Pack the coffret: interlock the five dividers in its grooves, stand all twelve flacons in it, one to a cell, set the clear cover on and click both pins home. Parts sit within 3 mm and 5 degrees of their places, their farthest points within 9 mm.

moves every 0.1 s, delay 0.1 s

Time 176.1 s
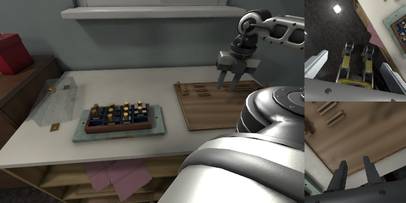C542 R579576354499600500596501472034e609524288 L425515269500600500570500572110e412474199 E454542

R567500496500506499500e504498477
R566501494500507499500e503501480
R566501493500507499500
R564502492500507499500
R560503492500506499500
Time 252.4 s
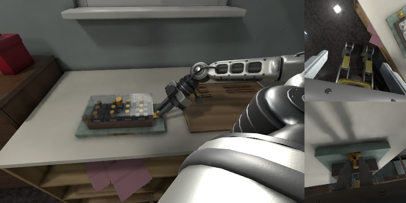C542 R506598343435574483526500403014e598534314 L425515269500600500570500572110e412474200 E454542

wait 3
R500500500500500500510
R500500500500500500509
hold
hold
R500500500500500499500
R499498499502500493500
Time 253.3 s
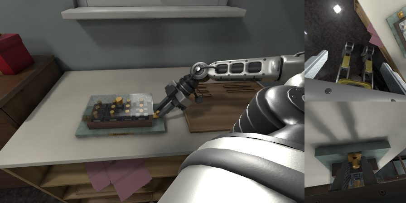C542 R506598343436575483526500403023e598534314 L425515269500600500570500572110e412474200 E454542

R499495499505500485500
R499494499506500478500
R499495500507500473500
R499496501507500472500
R499495501508501472500
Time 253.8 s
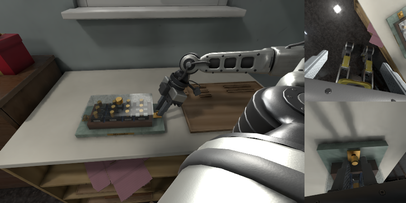C542 R506596343466593491527500404023e590532324 L425515269500600500570500572110e412474200 E454542

R500494500507501475500
R500494500506500479477
R501497500503500488500
R500499500501500496500
R501500500500500499500
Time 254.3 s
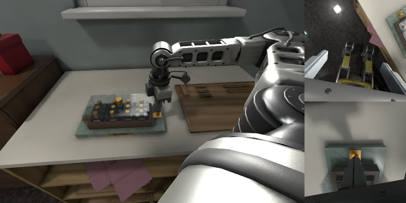C542 R506593343500600501526501403000e577532335 L425515269500600500570500572110e412474200 E454542

hold
R500503500
R500506499
R500508499
R500508500
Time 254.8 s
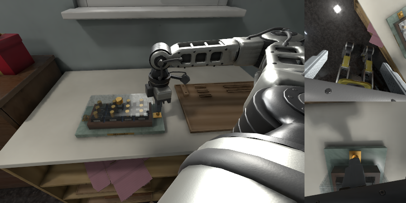C542 R506595343500600500526500403000e577533335 L425515269500600500570500572110e412474200 E454542

R500509501
R500512501
R500515500
R501518500
R501520501
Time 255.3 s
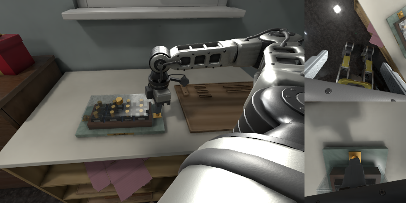C542 R505597343500600501526501404000e577533336 L425515269500600500570500572110e411474200 E454542

R501521501
R500519501
hold
hold
R500514501
R500506501
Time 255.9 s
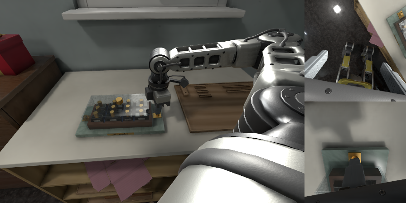C542 R505597343500600501526501404000e576533336 L425515269500600500570500572110e411474200 E454542

R500491501
R500473501
R502455499
R504449499500500500540
R512453499500500500540
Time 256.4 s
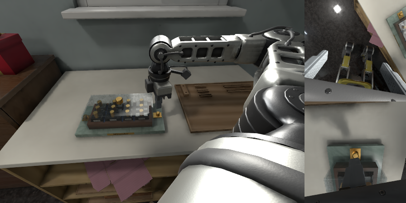C542 R506581343500600501526500403009e578531334 L425515269500600500570500572110e412474200 E454542

R520460498500500500540
R523469497500500500540
R520477498500500500540
R514485499
R508491500
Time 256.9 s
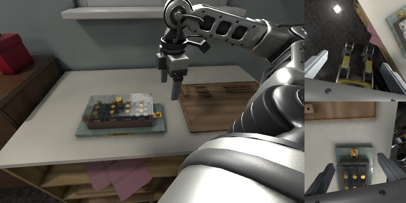C542 R516566342500600501526501403089e585530329 L425515269500600500570500572110e412474200 E454542

R504496500
hold
hold
hold
hold
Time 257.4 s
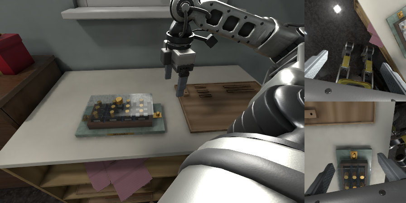C542 R517564342500600501526501403089e585530328 L425515269500600500570500572110e412474200 E454542

hold
hold
hold
hold
hold
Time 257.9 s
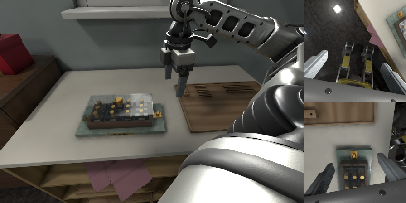C542 R517565342500600501526501403089e585530329 L425515269500600500570500572110e412474200 E454542

done
